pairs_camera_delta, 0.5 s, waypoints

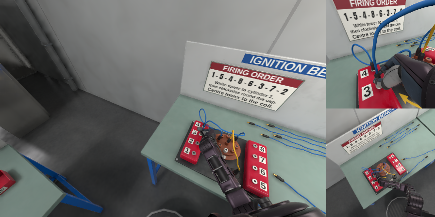R 241 137 759, -27 0 96, 93 -27 26, 4, tips 14 27 104, 13 49 105, 5 38 52, -9 36 47, -19 35 42. Base. Camera 1568, 0 -70 -72

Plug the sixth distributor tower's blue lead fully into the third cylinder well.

position x=+0 y=+5 z=+5 rotation rx=+0.1 ry=+0.1 rz=+0.0 grip=-4 thumb thumb_x=+3 thumb_y=+25 thumb_z=-11 index index_x=+5 index_y=-25 index_z=-12 middle middle_x=+0 middle_y=+0 middle_z=+0 ring ring_x=+0 ring_y=-1 ring_z=+0 little little_x=+0 little_y=+0 little_z=+0 | base forward=+0 left=+0 turn_left=+0.0
